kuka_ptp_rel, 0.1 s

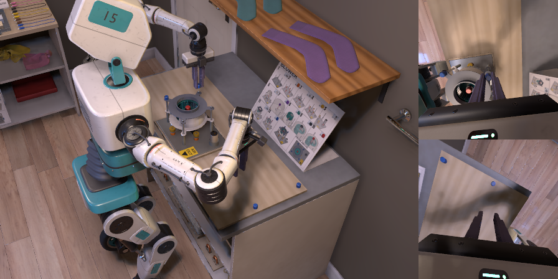R joints 107 73 -100 119 -83 93 -62, 380 -330 946, 0 0 -100, -95 -31 0, 33. L joints 115 34 -105 99 -70 87 -29, 454 147 1000, 0 1 -100, 100 0 0, 17. Torso joints 333. Base. Camera -227 -1247 2142, 34 64 -69, 89 -46 0

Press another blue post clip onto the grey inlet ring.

R: PTP_REL {A1 -0.01, A2 0.07, A3 0.00, A4 0.01, A5 -0.01, A6 -0.02, A7 -0.06}
L: PTP_REL {A1 -0.24, A2 -0.22, A3 -0.10, A4 0.09, A5 -0.21, A6 -0.30, A7 0.26}
L: GRIP(0.0)
